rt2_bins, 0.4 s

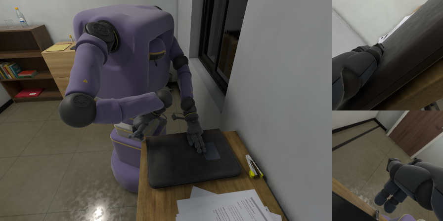R 259 -342 53, -1 -1 -100, -90 -44 1, 0, tips 44 84 67, 26 41 107, 7 41 107. L 471 -251 -24, 24 -35 -90, -52 74 -43, 24, tips 46 -89 63, 26 -129 85, 7 -129 85. Camera 551 -751 569, -31 73 -61, 93 38 -3

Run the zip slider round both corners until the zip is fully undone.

0 128 133 126 126 130 134 255 128 128 128 128 128 128 128 128 128 128 128 128 128 128 128 225 128 128 128 128 126 126 128 126 126
